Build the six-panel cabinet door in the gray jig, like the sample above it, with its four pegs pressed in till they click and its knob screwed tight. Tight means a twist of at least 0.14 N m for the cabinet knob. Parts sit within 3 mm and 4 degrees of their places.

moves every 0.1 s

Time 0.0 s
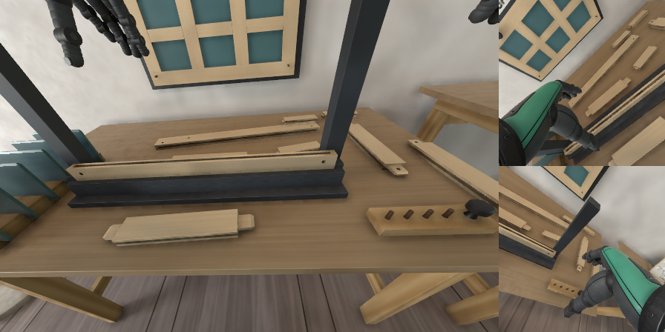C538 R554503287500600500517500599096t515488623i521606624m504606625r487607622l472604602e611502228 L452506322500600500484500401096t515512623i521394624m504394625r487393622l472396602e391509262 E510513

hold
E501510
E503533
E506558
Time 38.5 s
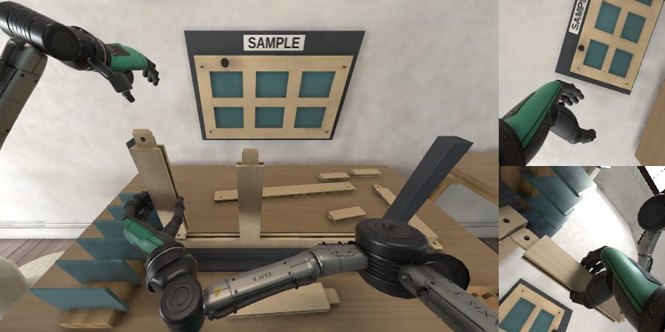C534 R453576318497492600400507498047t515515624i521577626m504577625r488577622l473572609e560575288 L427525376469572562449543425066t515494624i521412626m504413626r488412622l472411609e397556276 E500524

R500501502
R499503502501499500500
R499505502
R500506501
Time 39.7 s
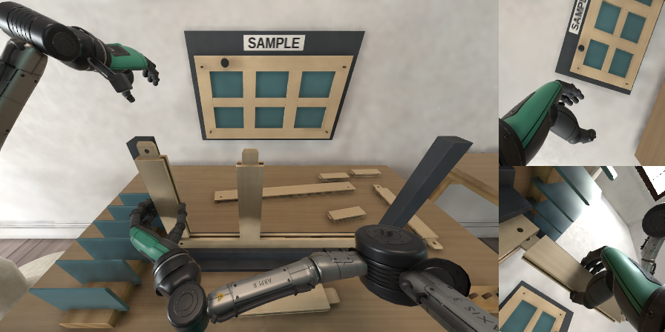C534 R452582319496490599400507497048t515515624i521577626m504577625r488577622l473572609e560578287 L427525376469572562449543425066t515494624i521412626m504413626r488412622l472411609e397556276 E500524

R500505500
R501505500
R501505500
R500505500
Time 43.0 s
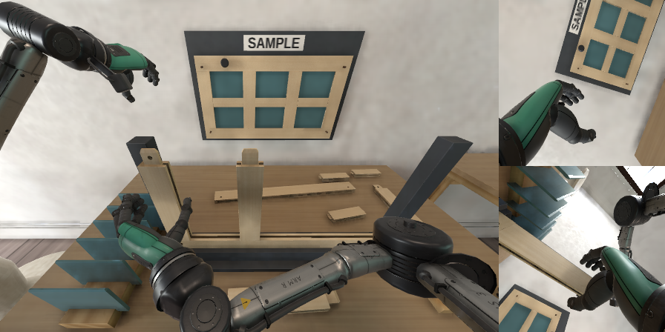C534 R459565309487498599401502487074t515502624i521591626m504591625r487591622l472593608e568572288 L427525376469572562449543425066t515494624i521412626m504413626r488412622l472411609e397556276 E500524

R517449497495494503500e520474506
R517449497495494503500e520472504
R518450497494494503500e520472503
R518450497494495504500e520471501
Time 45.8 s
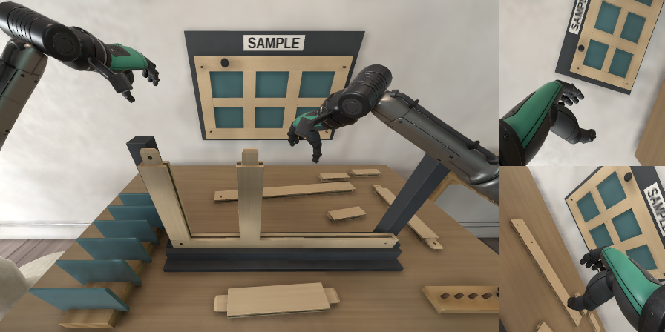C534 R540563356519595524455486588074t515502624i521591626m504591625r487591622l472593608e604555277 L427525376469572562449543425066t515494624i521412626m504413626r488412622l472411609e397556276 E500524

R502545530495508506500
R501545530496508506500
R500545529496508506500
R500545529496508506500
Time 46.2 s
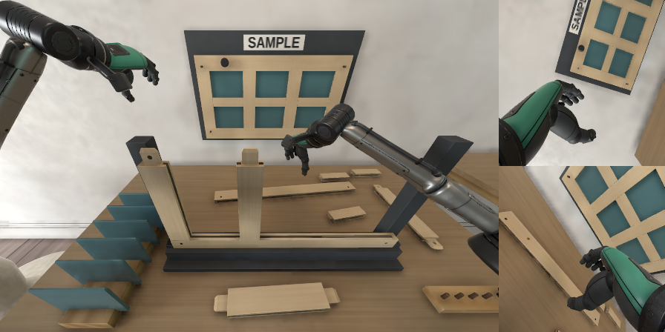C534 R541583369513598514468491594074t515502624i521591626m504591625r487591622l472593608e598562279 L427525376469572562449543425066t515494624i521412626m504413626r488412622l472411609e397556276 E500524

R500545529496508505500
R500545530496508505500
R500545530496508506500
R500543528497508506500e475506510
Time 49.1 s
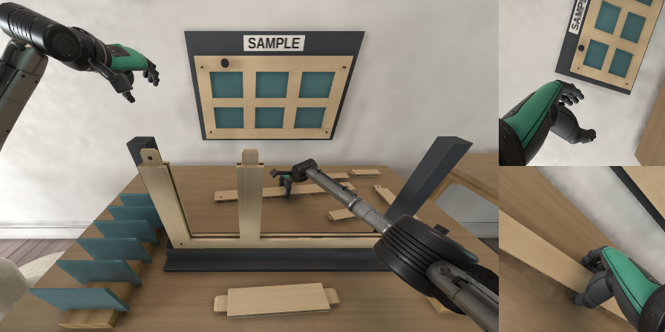C534 R542634391500600500489500599052t515514624i521580625m504580626r487580622l473590609e571573287 L427525376469572562449543425066t515494624i521412626m504413626r488412622l472411609e397556276 E500524

Rt503540488i499479496m500488497r500494499
Ri499479496l500498501
Rt504538488i500477495m501486497r501494499l500498501
Rr501493499
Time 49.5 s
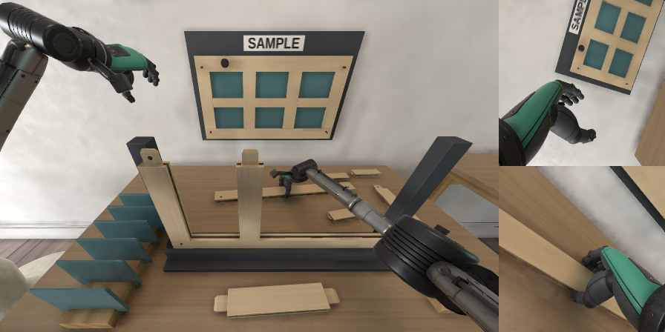C534 R542634391500600500489500599048t515517624i521579625m504580625r487580621l473588610e571573287 L427525376469572562449543425066t515494624i521412626m504413626r488412622l472411609e397556276 E500524

Rt503538488l500499500
Ri499477495l500501500
R500498500
R500492500
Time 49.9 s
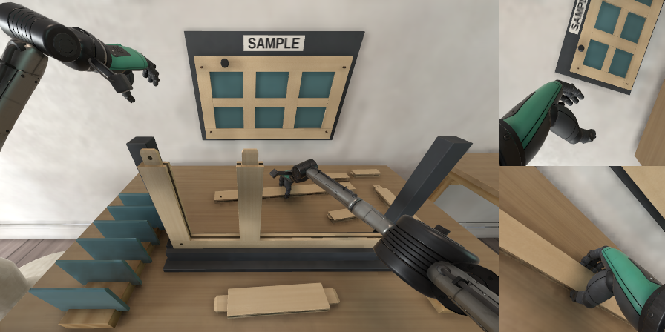C534 R542634391500600500489500599048t515516624i521579625m504579625r488580621l473586610e571573287 L427525376469572562449543425066t515494624i521412626m504413626r488412622l472411609e397556276 E500524

R500483499
R503472497500501499500
R506463492500501498500
R512457485501502497500
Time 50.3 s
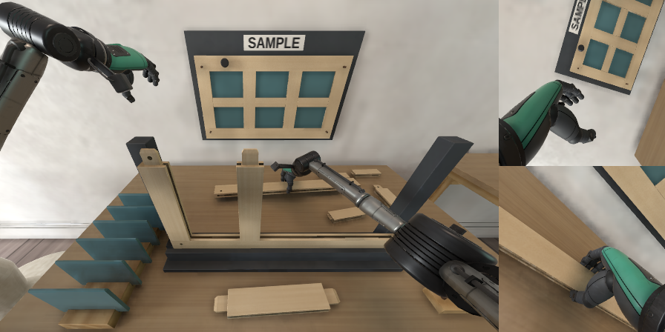C534 R543626390501600500490500599048t516516624i521579625m504579625r488579621l473587610e577571286 L427525376469572562449543425066t515494624i521412626m504413626r488412622l472411609e397556275 E500524

R516454480501504496500e534489492
R518453478500505495500
R519452478500504495500
R522453478500504495500
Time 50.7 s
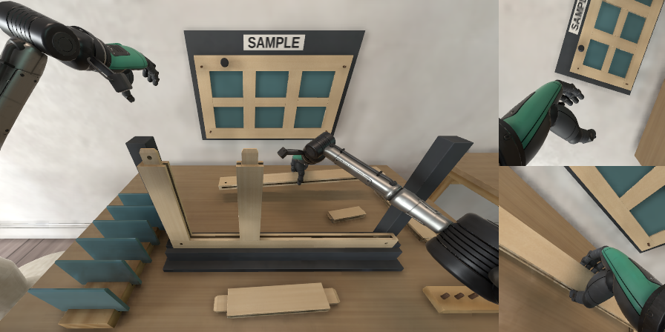C534 R551604381508600502496498600048t516516624i521579625m504579625r488579621l473587610e590567282 L427525376469572562449543425066t515494624i521412626m504413626r488412622l472411609e396556276 E500524

R526455479500504496500
R531457481500504497500
R535459482501504497500
R538462483501504498500e524484485
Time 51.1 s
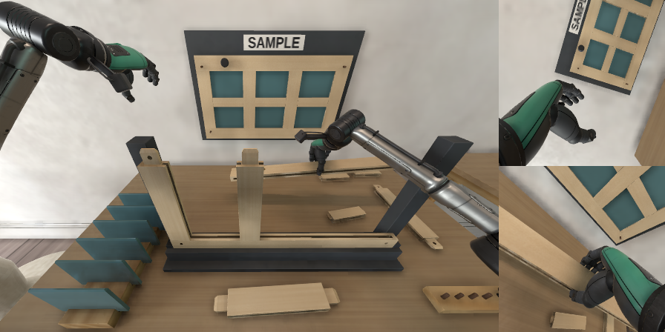C534 R564586373514599503502497600048t517516624i521579625m504579625r488579621l473587610e601561277 L427525376469572562449543425066t515494624i521412626m504413626r488412622l472411609e397556276 E500524

R540465485501503499500e524484483
R543467486501503500500
R545470487501503501500t500538488m500487497
R547471488502504501500
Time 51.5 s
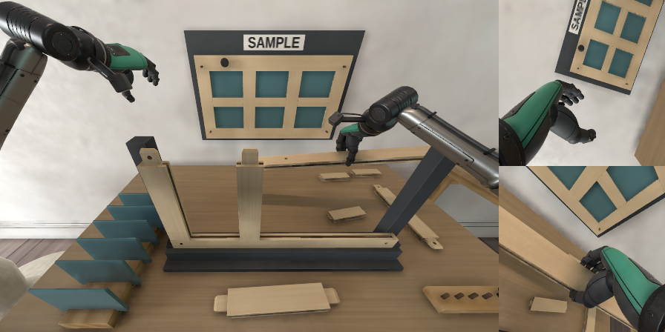C534 R583573367514599504507495600048t517516624i521579625m504579625r488579621l473587610e611555269 L427525376469572562449543425066t515494624i521412626m504413626r488412622l472411609e397556276 E500524

R547473489502504500500
R547473490502504500500
R547474490502505500500
R548475492502507498500
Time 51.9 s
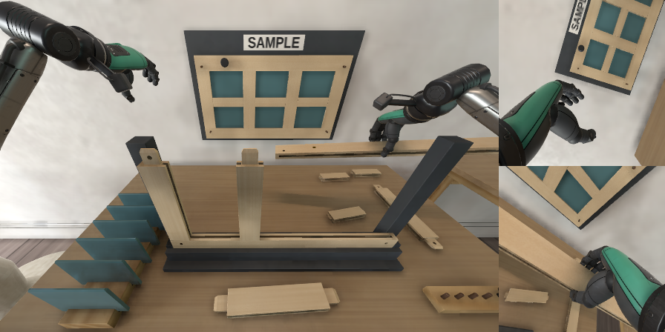C534 R603562362513599507514492599048t516516624i521579625m504579625r488579621l473587610e617551262 L427525376469572562449543425066t515494624i521412626m504413626r488412622l472411609e396556276 E500524

R546477494502508497500
R534483496502507498500
R521489498501505498500e503493495
R510494500e501495498
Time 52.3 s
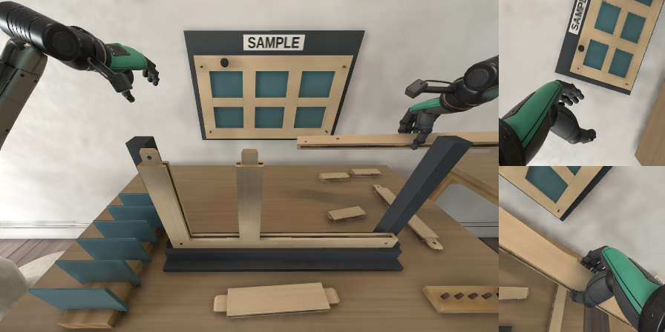C534 R619555361517598507523489597048t516516624i521579625m504579625r488579621l473587610e619548259 L427525376469572562449543425066t515494624i521412626m504413626r488412622l472411609e396556276 E500524

hold
hold
R499498499
hold
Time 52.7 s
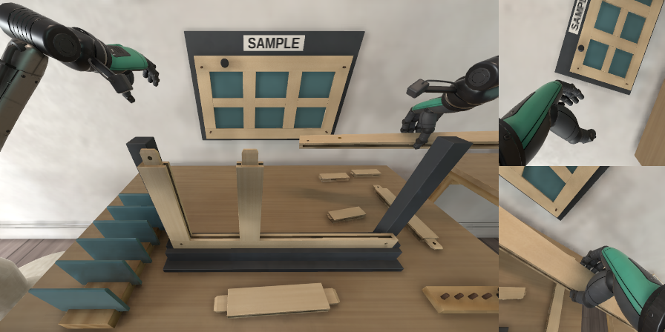C534 R620555361518598507524489597048t516516624i521579625m504579625r488579621l473587610e619548259 L427525376469572562449543425066t515494624i521412626m504413626r488412622l472411609e396556276 E500524

Rt499538488
R499497498
hold
hold
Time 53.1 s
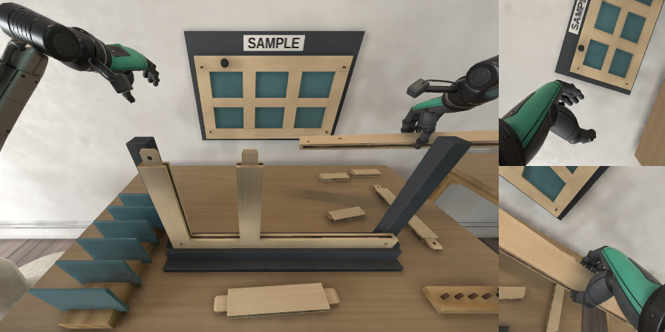C534 R620555360518598507524489597048t515516624i521579625m504579625r488580621l473587610e619548259 L427525376469572562449543425066t515494624i521412626m504413626r488412622l472411609e396556276 E500524

hold
B500497500
B501490500
B503480500
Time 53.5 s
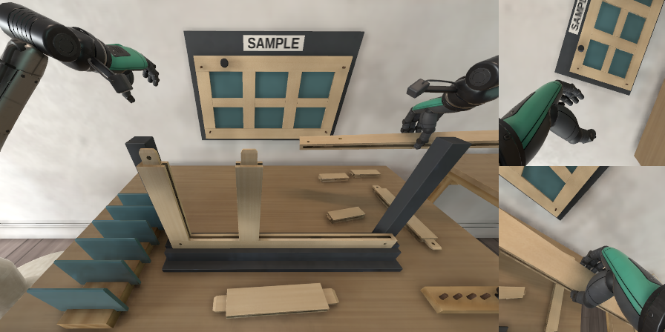C534 R620555361518598507524489597048t514516624i521579625m504579625r488580621l473587610e620548259 L427525376470572562449543425066t515494624i521412626m504413626r488412622l472411609e398556276 E500524

B504469500
B504459500
B505451501
B507445501
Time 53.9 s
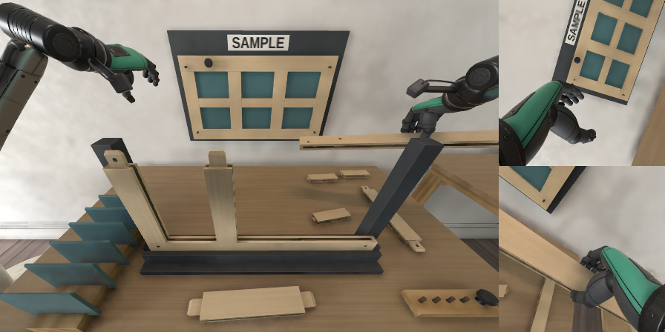C534 R620555360518598507524489597048t514516624i521579625m504579625r488580621l473587610e622548259 L427525376470572562449543425066t515494624i521412626m504413626r488412622l472411609e400556276 E500524

B507441500
B507438500
B507437501
B508438501
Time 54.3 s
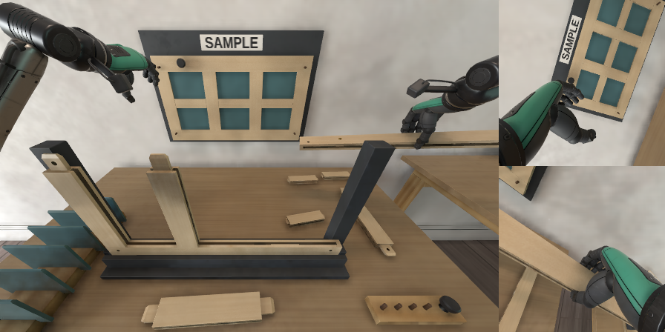C534 R620555360518598507524489597048t514517624i521579625m504579625r488580621l473587610e619548259 L427525376469572562449543425066t515494624i521412626m504413626r488412622l472411609e396556275 E500524

B507442500
Rt502538488 B506447500
B505454500
B504462500
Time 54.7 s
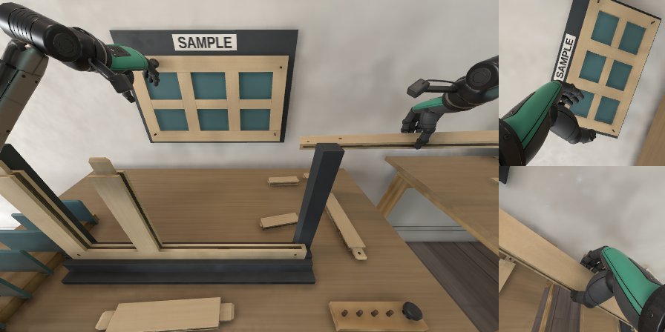C534 R620555360517598507524489597048t515517624i521579625m504579625r488580621l473587610e618548259 L427525376469572562449542425066t515494624i521412626m504413626r488412622l472411609e396556275 E500524

B503472500
B502483500
hold
hold
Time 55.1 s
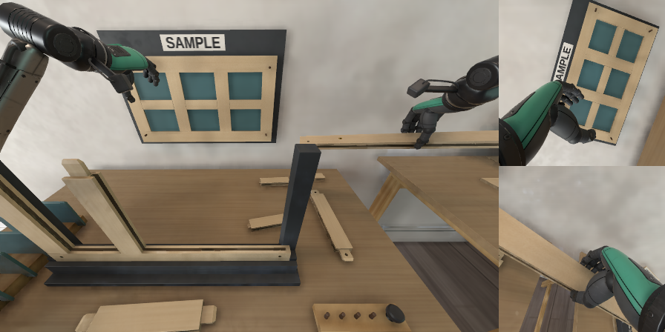C534 R620556360517598507524489597048t515517624i521579625m504579625r488580621l473587610e618548259 L427525376469572562449542425066t515494624i521412626m504413626r488412622l472411609e395556275 E500524

hold
hold
hold
hold
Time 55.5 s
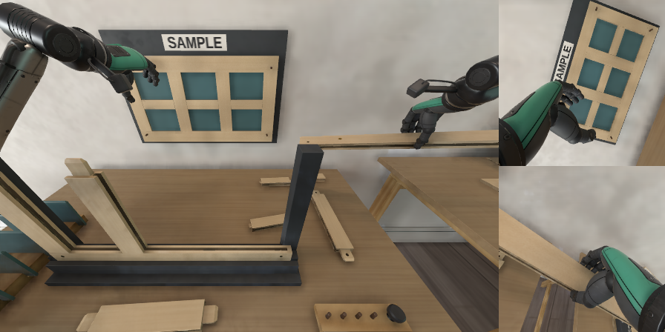C534 R620555360518598507524489597048t515517624i521579625m504579625r488580621l473587610e619548259 L427525376469572562449543425066t515494624i521412626m504413626r488412622l472411609e396556276 E500524

hold
hold
R493492489499504501500
R487488479498508502500
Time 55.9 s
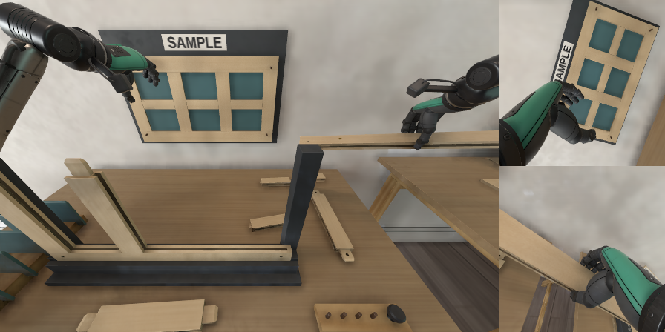C534 R619554359517598506526490596048t515516624i521579625m504579625r488580621l473587610e619548258 L427525376469572562449543425066t515494624i521412626m504413626r488412622l472411609e397556275 E500524

R481485472497512502500
R476486471496515503500
R476492478497518503500
R478501488497519503500
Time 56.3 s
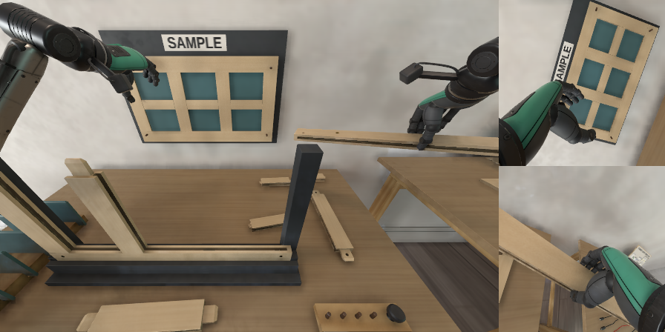C534 R610550348513599499546494588048t515516624i521579625m504579625r488580621l473587610e619547259 L427525376469572562449543425066t515494624i521412626m504413626r488412622l472411609e396556276 E500524

R481510499498519503500
R484515507499519502500
R487521513500519501500
R488525517501518500500
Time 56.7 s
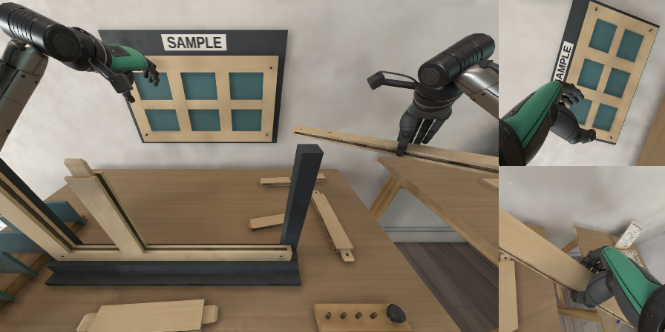C534 R603557350509599495570497572048t515517624i521579625m504579625r488580621l473587610e614549267 L427525376469572562449543425066t515494624i521412626m504413626r488412622l472411609e396556276 E500524

R491530518501518500500
R494534517501518500500
R497538513502519501500e487511511
R500542509502519501500e490513507
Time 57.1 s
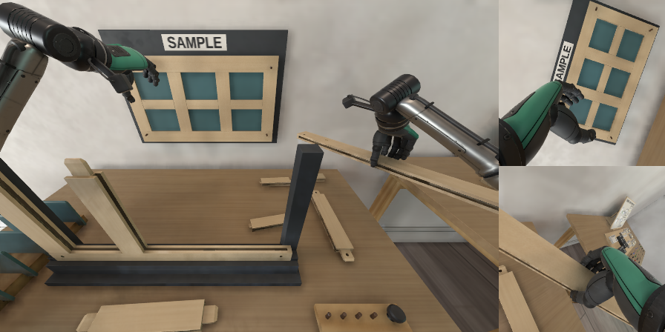C534 R600573357506600495587497549048t515516624i521579625m504579625r488580621l473587610e607554274 L427525376469572562449543425066t515494624i521412626m504413626r488412622l472411609e397556275 E500524

R505546503502518501500e493516502
R508550499502517501500e496519498
R511549495502515501500e499519494
R513550491502514501500e502519491
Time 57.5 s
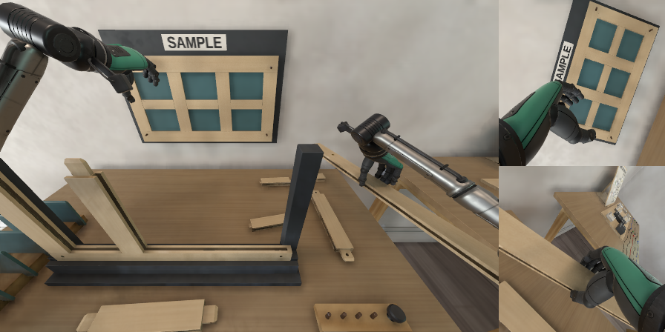C534 R603595358503600496597498526048t515517624i521579625m504579625r488580621l473587610e605562273 L427525376469572562449543425066t515494624i521412626m504413626r488412622l472411609e396556276 E500524

R514548489502513501500e503517490
R514547488502513501500e502517490
R513543489502512501500e500515492
R511538491501510501500t502538488r500494500e498512494
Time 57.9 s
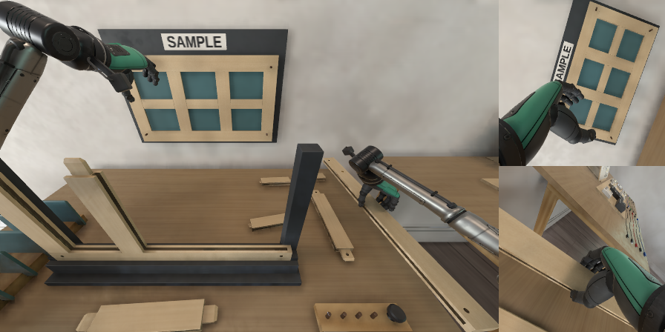C534 R609616353501600499600499506048t515517624i521579625m504579625r488580621l473587610e605569269 L427525376469572562449543425066t515494624i521412626m504413626r488412622l472411609e396556276 E500524

R507531494501506501500
R504525496501503500500
R501517498
R500509499
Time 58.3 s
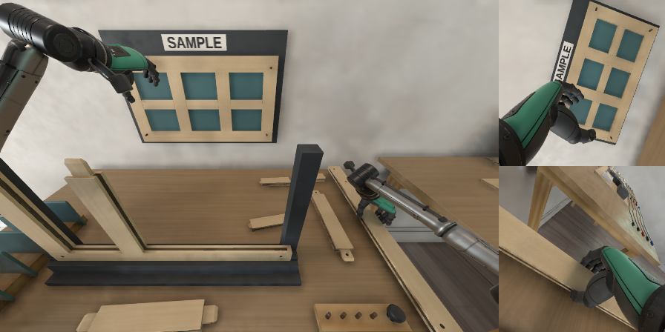C534 R611629352500600500600500500048t515517624i521579625m504579626r487580622l473587610e604574268 L427525376469572562449543425066t515494624i521412626m504413626r488412622l472411609e396556276 E500524

R500503499500500500500
hold
hold
hold
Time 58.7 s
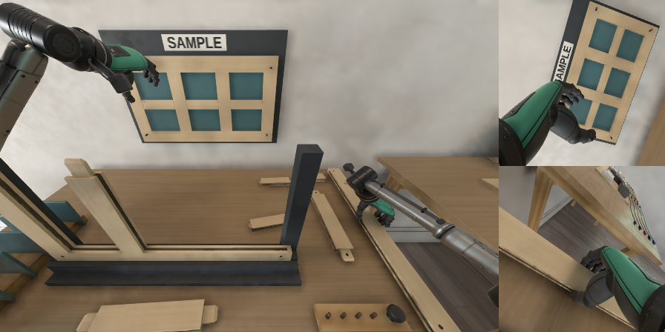C534 R611630351500600500600500500048t515517624i521579625m504579626r487580622l473587610e604574268 L427525376469572562449543425066t515494624i521412626m504413626r488412622l472411609e396556276 E500524

hold
R500497500
hold
hold
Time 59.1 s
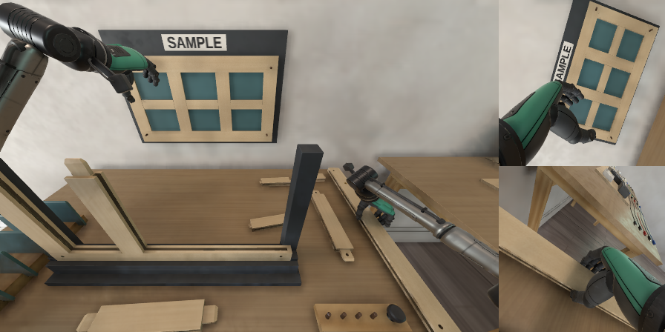C534 R611630352500600500600500500048t515517624i521579625m504579626r487580622l473587610e604574268 L427525376469572562449543425066t515494624i521412626m504413626r488412622l472411609e396556276 E500524

hold
R501501500499500499500
R502504500
R501506500499499499500
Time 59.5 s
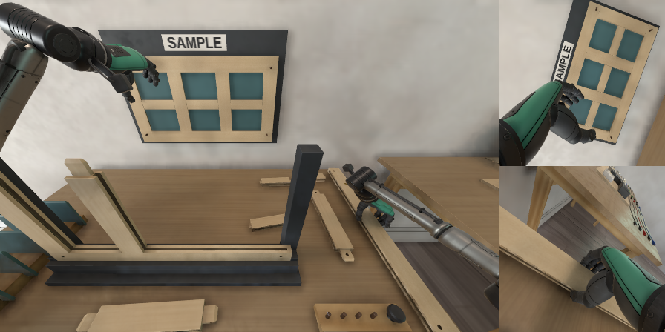C534 R612631352501600499600499500048t515517624i521579625m504579626r487580622l473587610e603574269 L427525376469572562449543425066t515494624i521412626m504413626r488412622l472411609e396556276 E500524

R501506500499499498500
hold
R500499500
hold
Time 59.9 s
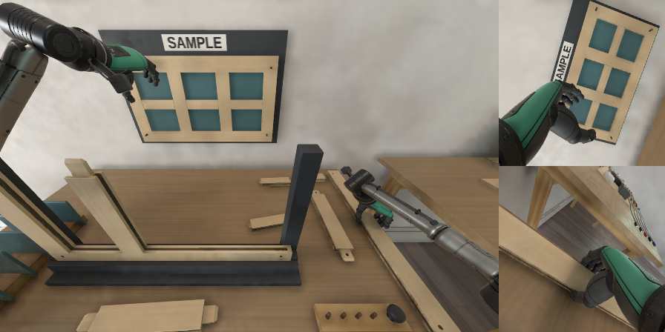C534 R612634352503600498600497501048t515517624i521579625m504579626r487580622l473587610e602575269 L427525376469572562449543425066t515494624i521412626m504413626r488412622l472411609e397556276 E500524

hold
R500500500t501529493i500483497m500490498r500495499
Rt500510499i500494500m500496500r500498500
Rt500499500i500501500m500501500r500501500
